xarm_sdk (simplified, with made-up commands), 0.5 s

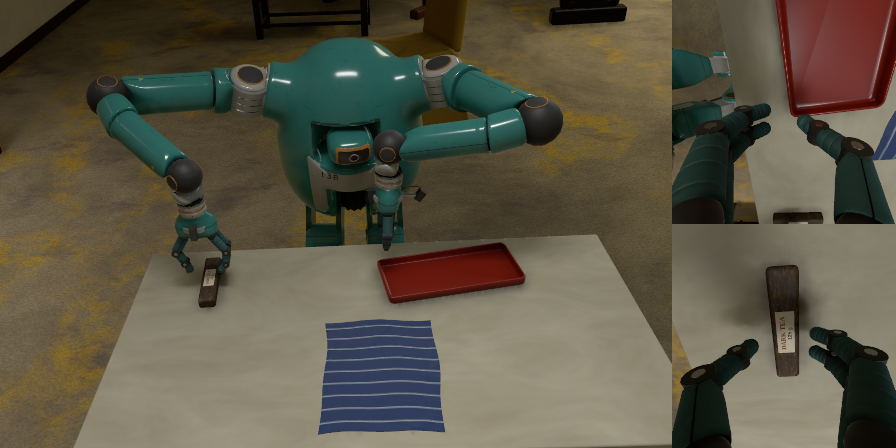R 395 -321 860, -1 1 -100, -10 100 1, 56, tips 0 -37 145, 12 36 146, -12 36 146. L 326 89 874, 0 -5 -100, 100 1 0, 28, tips 0 23 145, 12 -22 146, -12 -22 146. Base. Camera 1506 76 1721, -82 -7 -56, -4 100 -6
right.set_servo_cartesian([395.3, -320.7, 860.2, 179.6, -0.4, -174.4])
right.set_gripper_position(379)
right.move_thumb(0.0, -37.4, 145.4)
right.move_index(11.5, 35.9, 146.3)
right.move_middle(-11.5, 35.9, 146.3)
left.set_servo_cartesian([326.4, 89.0, 874.0, -179.8, 2.8, 90.4])
left.set_gripper_position(192)
left.move_thumb(0.0, 23.2, 145.0)
left.move_index(11.5, -22.4, 146.2)
left.move_middle(-11.5, -22.4, 146.2)
base.move(0.0, 0.0, 0.0)

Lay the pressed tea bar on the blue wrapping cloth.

right.set_servo_cartesian([395.0, -319.7, 842.5, 179.6, -0.4, -173.9])
right.set_gripper_position(381)
right.move_thumb(0.0, -37.6, 145.4)
right.move_index(11.5, 36.0, 146.4)
right.move_middle(-11.5, 36.0, 146.4)
left.set_servo_cartesian([326.3, 89.1, 873.9, -179.7, 2.8, 90.3])
left.set_gripper_position(199)
left.move_thumb(0.0, 23.8, 144.9)
left.move_index(11.5, -23.3, 146.2)
left.move_middle(-11.5, -23.3, 146.2)
base.move(0.1, 0.1, 0.0)
